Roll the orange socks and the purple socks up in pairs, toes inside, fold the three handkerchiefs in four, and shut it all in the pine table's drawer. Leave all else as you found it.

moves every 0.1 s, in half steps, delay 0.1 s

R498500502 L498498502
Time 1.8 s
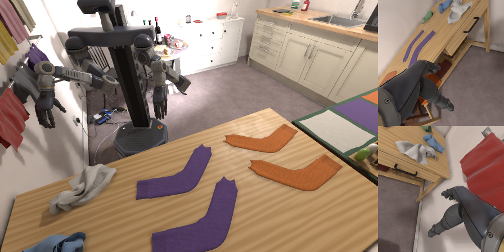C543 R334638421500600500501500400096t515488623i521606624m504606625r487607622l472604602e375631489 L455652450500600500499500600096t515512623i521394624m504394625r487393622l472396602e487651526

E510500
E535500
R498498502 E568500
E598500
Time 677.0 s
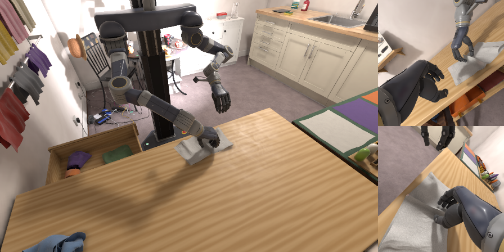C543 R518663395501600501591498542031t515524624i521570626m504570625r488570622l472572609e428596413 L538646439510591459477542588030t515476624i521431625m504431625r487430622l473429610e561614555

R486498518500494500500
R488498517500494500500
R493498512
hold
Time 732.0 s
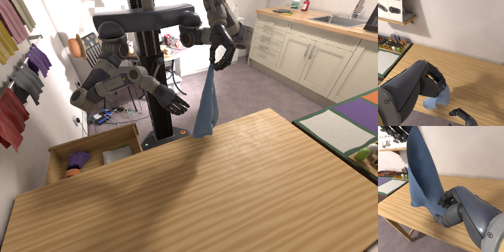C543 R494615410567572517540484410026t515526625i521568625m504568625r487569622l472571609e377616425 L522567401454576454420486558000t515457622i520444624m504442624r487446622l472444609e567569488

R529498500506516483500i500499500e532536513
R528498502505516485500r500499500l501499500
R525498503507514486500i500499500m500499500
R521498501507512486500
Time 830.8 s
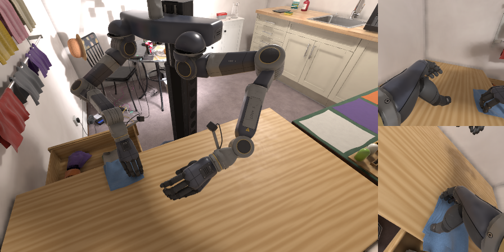C543 R438664367500600500551500414081t515500624i521594625m504597625r487594622l472593608e368613444 L484626325423562513543537582069t515495625i521411625m504411626r487410622l473412610e567564395

R497502507501498502500
R499502506t501499500m501502500
Rt501499500m501500501
Rm501499501
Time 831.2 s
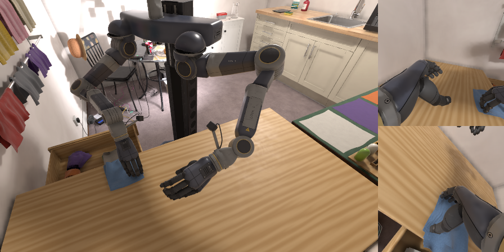C543 R437665368499600500552500414086t515497624i521596625m504601625r487596622l472597606e367613445 L484626325423562512543537582069t515495625i521411625m504411626r487410622l473412610e567564395

Rm500498501
Rm500498501
R496502505m500497500
R491502509503498500500m501496500
R487504509503496500500
R484502511503496500500m500495501
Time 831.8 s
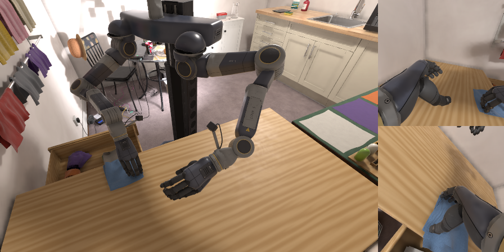C543 R436664369499600500553500415086t515497624i521596625m504599625r487596622l472597606e366613446 L484626325423562512543537582069t515495625i521411625m504411626r487410622l473412610e567564395

R482502513503496500500
R479502512501496502500m499495501e487492509
R479504512501496502500
R479504512503496500500
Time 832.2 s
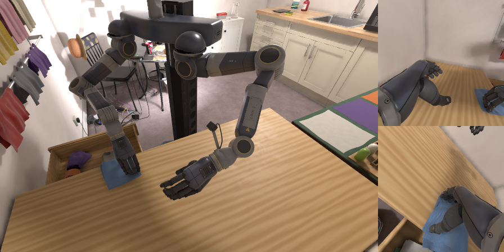C543 R432664370499600500555500417085t515497624i521596625m504597626r487596622l472597606e364612448 L484626325423562512543537582069t515495625i521411625m504411626r487410622l473412610e567564395

R481504511503496500500m500496500
R481504511501496502500
R484504511501496502500t500501500
R487502509503496500500
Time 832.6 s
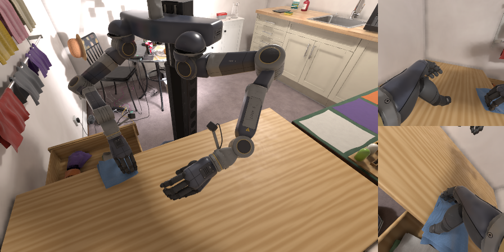C543 R429664372499600499558500418084t515497624i521596625m504596625r487596622l472597606e361612451 L484626325423562512543537582069t515495625i521411625m504411626r487410622l473412610e567564395

R489502508503496500500
R490502507t500501500i500499500m500496500r500499500l500499500
R495498506501498502500
R498492504t500502500i500499500r500500499l500501500
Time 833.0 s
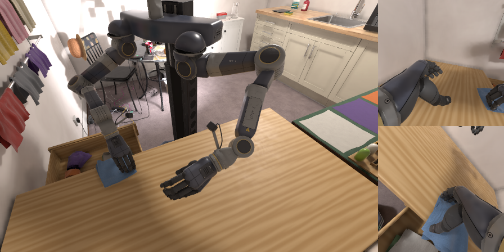C543 R427664373499600500560500420082t516498624i521596625m504595625r487596622l472596606e360612453 L484626325423562512543537582069t515495625i521411625m504411626r487410622l473412610e567564395

R500482503t500504500i500498500m500499500r500493500l500495502
R501472502t499501500i500499500r500499500l500498501
R500470503t500503500i500498500m500498500r500493500l500493503
R500472503t500501500m500499500r500500499l500500501e494480492
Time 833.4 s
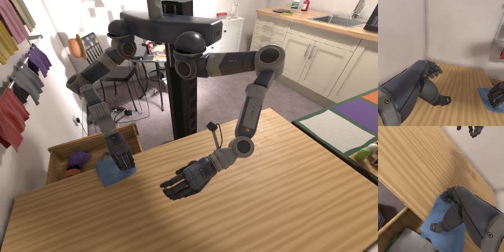C543 R427660373499600500560501420077t515501624i521594625m504592625r487592622l472594607e360610452 L484626325423562513543537582069t515495625i521411625m504411626r487410622l473412610e567564395

R498476504496506498500t500504500i500498500r500495500l500496501
R497480507489514495500t500501500m500499500r500501500l500501500
R494484512487520495500t500504500i500498500
R492486516485522493500t500501500r500501500l500503499
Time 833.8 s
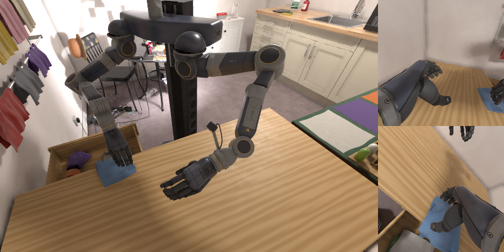C543 R426656374501600496554496416073t515503624i521592625m504591625r488589621l473589609e358609454 L484626325423562513543537582069t515495625i521411625m504411626r487410622l473412610e567564395

R488488518484522494500t500504500i500498500m500499500
R486490522485522496500t500501500r500499500l500499500
R484490523485522496500t500503500i500498500l499500500
R484490523484522494500t499500500m500499500r500499500l499500500
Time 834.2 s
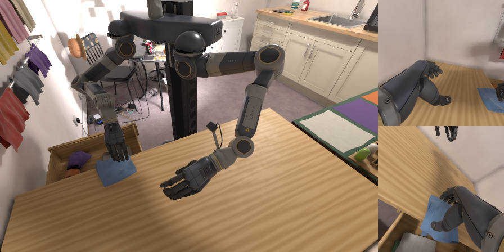C543 R424653377503599484539484409069t515506624i521590625m504590625r488590621l473589609e357616464 L484626325423562512543537582069t515495625i521411625m504411626r487410622l473412610e567564395

R484490526485522493500t500503500i500498500r500498500l500502499
R484492526485522493500t500501500r500499500
R484492523485522496500t500503500i500498500m500499500r500498500l500501500e525542556
R484492523485524496500t500507500i500496500m500498500r500498500l499501499e529540555
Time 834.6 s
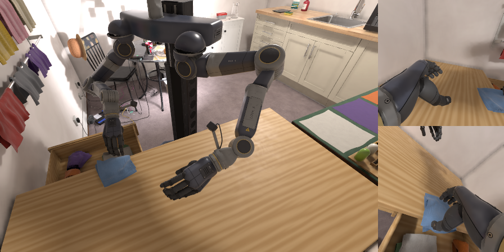C543 R420651382504596471522471407066t515508624i521588625m504589625r488588621l473587610e361626477 L484626325423562513543537582069t515495625i521411625m504411626r487410622l473412610e567564395

R486494522485524496500t500502500i500499500m500499500r500498500
R487494519487522495500t500505500i500496500m500498500
R492494513489516495500t500496500i500499500m500497500r500499500
R497496507
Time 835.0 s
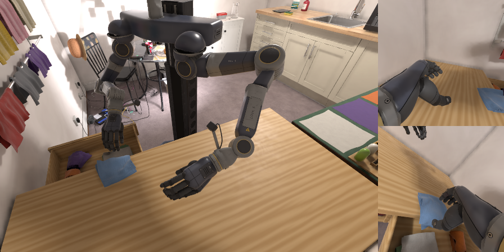C543 R417649385502592461505461408058t515513624i521585625m504587625r488586621l472588609e368635489 L484626325423562513543537582069t515495625i521411625m504411626r487410622l473412610e567564395

Ri500501500
hold
hold
R498506504496502501500t500498500i500502500m500501500r500501500l501500501
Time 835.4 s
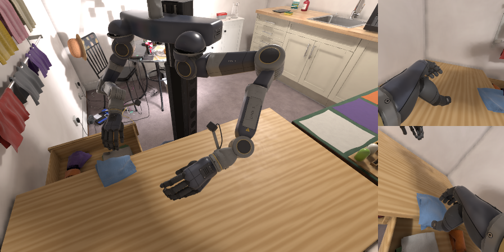C543 R417649385501591460503460409061t515509624i521585625m504585625r488586621l472588609e370636491 L484626325423562513543537582069t515495625i521411625m504411626r487410622l473412610e567564395

R496516505488506501500t500499500i500501500l500501500
R496522505486508500500t500498500i500502500m500502500r500502500l500502500
R497524507486508500500t500499500i500501500m500501500r500501500l500500499
R497526507486506500500t500497500i500502500m500503500r500502500l500503499
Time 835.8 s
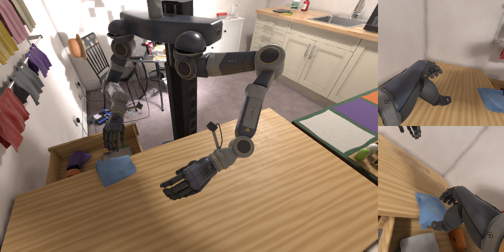C543 R417653386499588452500452412064t515507624i521587625m504586625r488587621l473588610e374638497 L484626325423562512543537582069t515495625i521411625m504411626r487410622l473412610e567564395

R497528507484506501500t500499500i500501500m500501500r500501500l500501500
R496530505484508501500t500497500i500503500m500503500r500503500l500503499
R496530505484508499500t500499500i500501500m500501500r500501500l500501500
R493530505486508500500t500497500i500503500m500503500r500503500l500503499
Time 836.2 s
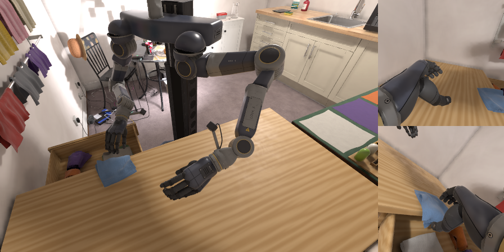C543 R416659386495582442495442419069t515505624i521589625m504589625r488589621l473590609e381641505 L484626325423562513543537582069t515495625i521411625m504411626r487410622l473412610e567564395

R495528503484508501500t500499500i500501500m500501500r500501500l499502499
R495528503484508501500t500497500i500503500m500503500r500503500l500503499e520504515
R495526503486506500500e506500505
R496524498490504500500e498500497
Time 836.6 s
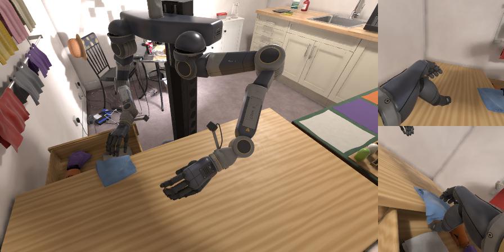C543 R415665386491574434491433426073t515503624i521591625m504591625r487592621l472593608e388642511 L484626325423562512543537582069t515495625i521411625m504411626r487410622l473412610e567564395

R494524492e492502486
R494522485e491504477
R495518479e494504475
R497510478e501506477
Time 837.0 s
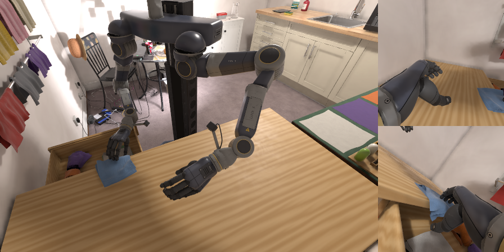C543 R414670383491572432490431428075t515502624i521592625m504592625r487593621l473594607e387643508 L484626325423562512543537582069t515495625i521411625m504411626r487410622l473412610e567564395

R499504481498500501500
R499500481
R501498480
R502500482
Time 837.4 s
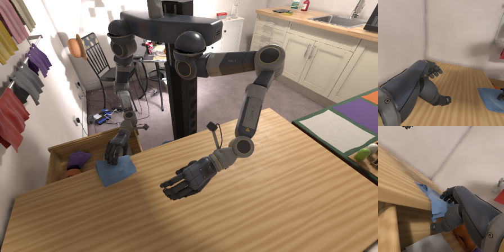C543 R413671378490572431491431428075t515502624i521592625m504592625r487593621l473594607e389644504 L484626325423562512543537582069t515495625i521411625m504411626r487410622l473412610e567564395

R501498484
R500498490
hold
hold
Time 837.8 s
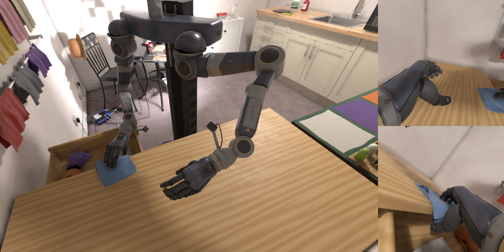C543 R414672375490572432490431428075t515502624i521592625m504592625r487593621l473594607e393646502 L484626325423562512543537582069t515495625i521411625m504411626r487410622l473412610e567564395

hold
R501502502
R500504500
R498504501
R500504503
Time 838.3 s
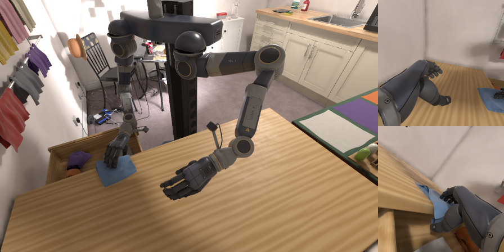C543 R414672375490572431491431429075t515502624i521592625m504592625r487593621l473594607e393647502 L484626325423562512543537582069t515495625i521411625m504411626r487410622l473412610e567564395

R502504499
R504502495
R504500495
R504498495
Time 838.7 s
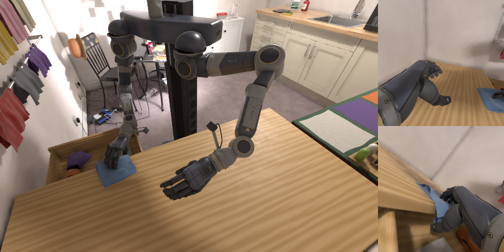C543 R414673374490572431490431429076t515502624i521593625m504592625r487593621l473594607e394647501 L484626325423562512543537582069t515495625i521411625m504411626r487410622l473412610e567564395

R504498492
R504500492
R503500493
R504498495
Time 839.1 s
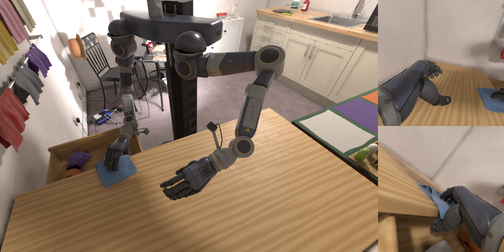C543 R415673372490572431490431429076t515502624i521593625m504592625r487593621l473594607e397648500 L484626325423562512543537582069t515495625i521411625m504411626r487410622l473412610e567564395

R503492498
R500488500
R498486504
R499486506t500501500i500499500r500497500l500497501
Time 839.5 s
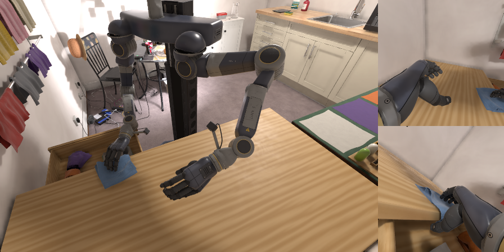C543 R416671371490572431490431429076t515502624i521592625m504592625r487593621l473594607e398648499 L484626325423562512543537582069t515495625i521411625m504411626r487410622l473412610e567564395

R497488507m500499500r500499500l500499500
R495492511r500498500l500498501
R493494515t500505500i500497500m500498500r500495500l500497501
R494496516t500501500i500499500m500499500r500499500l500499500
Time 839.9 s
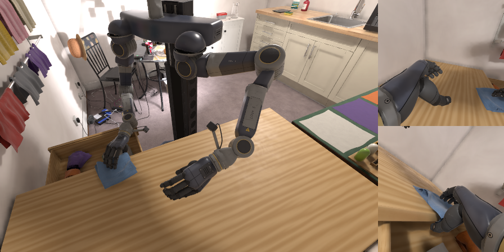C543 R415669372490572431491431429074t515502624i521592625m504592625r488591621l473592608e396648500 L484626325423562513543537582069t515495625i521411625m504411626r487410622l473412610e567564395

R495498511i500499500m500499500r500501500l500501500
Rl500502500
R500498503l500500501
Rl500501500
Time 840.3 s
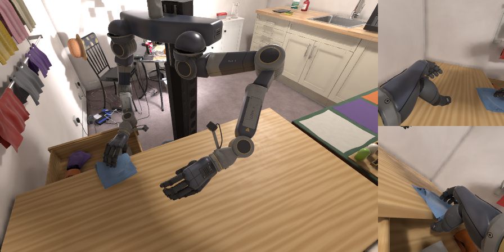C543 R414669374490572431490431429072t515503624i521590625m504591625r487590621l472592608e393647501 L484626325423562512543537582069t515495625i521411625m504411626r487410622l473412610e567564395

Rl500501500
R499502506
R497504507
R496504508
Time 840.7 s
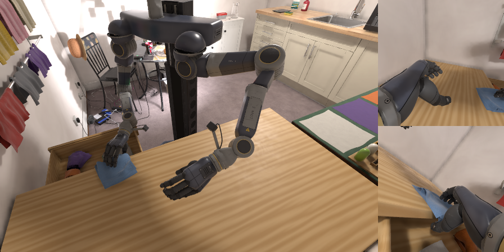C543 R414669374490572431491431429072t515503624i521590625m504591625r487591621l473592608e393647501 L484626325423562512543537582069t515495625i521411625m504411626r487410622l473412610e567564395

R497504510
R497504510
R497504510
R497504510e500498507
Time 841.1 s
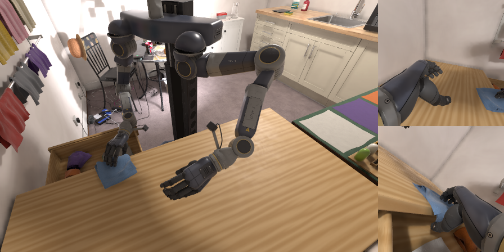C543 R413670376490572431490431429072t515503624i521590625m504591625r487591621l473591609e391646502 L484626325423562513543537582069t515495625i521411625m504411626r487410622l473412610e567564395

R497502510
R499502506
hold
hold
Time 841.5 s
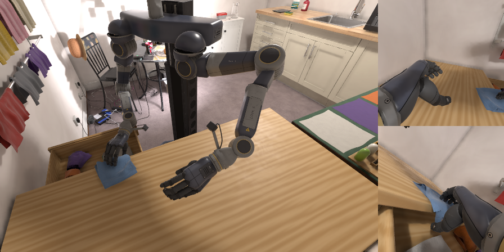C543 R413671377490572431491431429072t515503624i521590625m504591625r487591621l473591609e391645503 L484626325423562512543537582069t515495625i521411625m504411626r487410622l473412610e567564395

R500498503
Rt500501500i500499500r500497500l500498501
R496496512m500499500r500499500l500501500
R496492522r500498500l500499500
R495490528m500499500r500501500l500501500
R495492528t500501500i500499500r500498500l500499500
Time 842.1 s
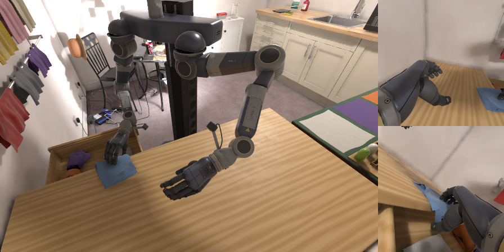C543 R413670379490572431491431429071t515504624i521589625m504590625r488589621l473590609e388644505 L484626325423562513543537582069t515495625i521411625m504411626r487410622l473412610e567564395

R497490524t500506500i500497500m500499500r500495500l499498500
R498488518502500499500t500501500i500499500r500499500l499501500
R497484510509500499500m500499500r500502500l499505499
R498478501516500499500
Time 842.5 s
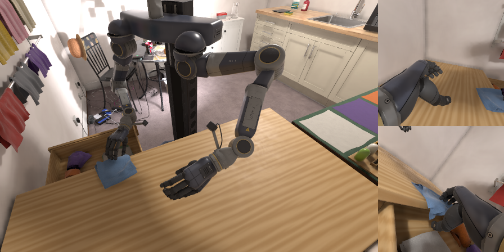C543 R412668384490572432490431428066t515507624i521587625m504589625r488586621l473585610e383641507 L484626325423562513543537582069t515495625i521411625m504411626r487410622l473412610e567564395

R502472499518498497500
R503468500519498499500
R500466500520498498500
R502466499520498498500
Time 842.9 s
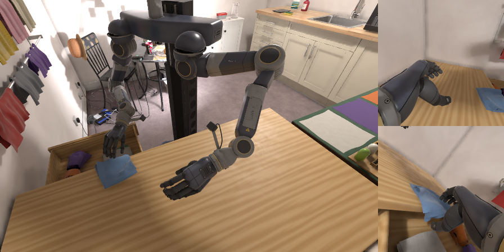C543 R412663384492581442490441420068t515506624i521588625m504589625r488589621l473589609e380641504 L484626325423562512543537582069t515495625i521411625m504411626r487410622l473412610e567564395

R502468499520498498500
R502470499520498498500
R502476499519498496500
R502482496518496497500
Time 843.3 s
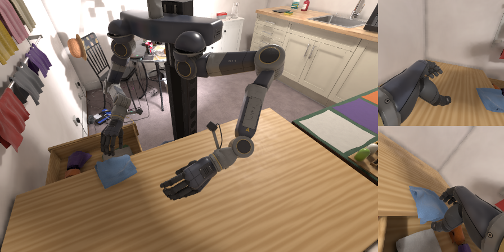C543 R412656384494589455490455411068t515505624i521588625m504589625r488589621l473589609e376640495 L484626325423562512543537582069t515495625i521411625m504411626r487410622l473412610e567564395

R500488493517488500500
R498492487518482502500
R497494475518478502500
R499492467518478502500
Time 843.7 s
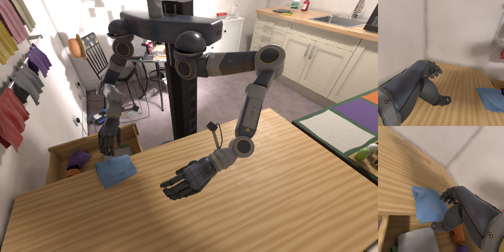C543 R412654382498595468498468405068t515505624i521588625m504589625r488589621l473589609e370636485 L484626325423562512543537582069t515495625i521411625m504411626r487410622l473412610e567564395

R497492465517478500500
R496494463517478500500
R496496466517478500500
R497496471516476501500
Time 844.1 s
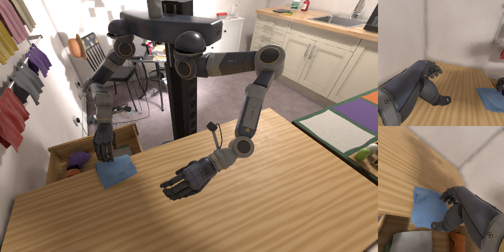C543 R412653374501598482514482403068t515505624i521588625m504589625r488589621l473589609e361624471 L484626325423562512543537582069t515495625i521411625m504411626r487410622l473412610e567564395

R497498478510472500500
R496500483502468499500
R494500485498466497500
R492502486498466497500
